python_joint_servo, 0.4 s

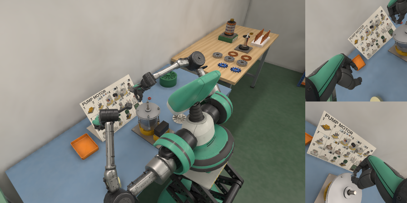R joints 147 19 -98 103 -86 90 -88, 475 26 278, -1 0 -100, 98 -18 -1, 1, tips 15 35 124, 16 57 125, 6 44 63, -10 42 56, -22 42 51. L joints 87 89 -21 122 103 -100 27, 382 329 332, -1 0 -100, -99 17 1, 14, tips 15 -27 124, 15 -68 126, 6 -44 74, -10 -40 66, -21 -40 59. Torso joints 149. Base. Camera -197 633 1056, 51 -55 -66, -75 -66 -3
right.servo_j([2.563, 0.338, -1.703, 1.805, -1.508, 1.563, -1.538])
right.gripper.move(0.001)
right.move_thumb(0.015, 0.035, 0.124)
right.move_index(0.016, 0.057, 0.125)
right.move_middle(0.006, 0.044, 0.063)
right.move_ring(-0.010, 0.042, 0.056)
right.move_little(-0.022, 0.042, 0.051)
left.servo_j([1.524, 1.560, -0.366, 2.135, 1.800, -1.746, 0.466])
left.gripper.move(0.014)
left.move_thumb(0.015, -0.027, 0.124)
left.move_index(0.015, -0.068, 0.126)
left.move_middle(0.006, -0.044, 0.074)
left.move_ring(-0.010, -0.040, 0.066)
left.move_little(-0.021, -0.040, 0.059)
torso.move(0.149)
base.move(0.000, 0.000, 0.000)

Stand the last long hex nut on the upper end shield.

right.servo_j([2.513, 0.250, -1.761, 1.819, -1.560, 1.546, -1.371])
right.gripper.move(0.000)
right.move_thumb(0.016, 0.049, 0.119)
right.move_index(0.018, 0.043, 0.119)
right.move_middle(0.006, 0.044, 0.064)
right.move_ring(-0.010, 0.042, 0.057)
right.move_little(-0.021, 0.042, 0.051)
left.servo_j([1.523, 1.567, -0.367, 2.135, 1.804, -1.740, 0.464])
left.move_thumb(0.015, -0.026, 0.124)
left.move_index(0.015, -0.067, 0.126)
